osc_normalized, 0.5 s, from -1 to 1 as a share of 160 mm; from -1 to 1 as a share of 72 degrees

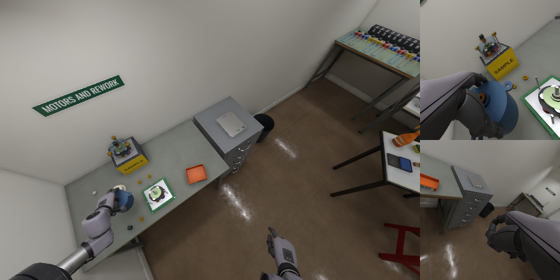R 231 -250 246, 0 0 -100, 100 0 0, 0, tips 32 78 94, 26 110 121, 5 41 64, -11 37 59, -27 36 54. L 175 496 191, 0 -1 -100, -62 -79 0, 96, tips 11 -5 125, 27 -119 117, 5 -122 123, -11 -40 66, -27 -38 59. Base. Camera 223 21 1019, 47 16 -87, 31 -95 0

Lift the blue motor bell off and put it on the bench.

[0.000, 0.000, 0.000, 0.000, 0.000, 0.000, 1.00, 0.000, 0.000, 0.000, 0.000, 0.000, 0.000, 0.000, 0.000, 0.000, 0.000, 0.000, 0.000, 0.000, 0.000, 0.000, -0.073, 0.078, -0.503, 0.000, 0.001, 0.208, -0.79, 0.000, 0.000, 0.000, 0.000, 0.000, 0.000, 0.000, 0.000, 0.000, 0.000, 0.000, 0.000, 0.000, 0.000, 0.000, 0.000, 0.000, 0.000]
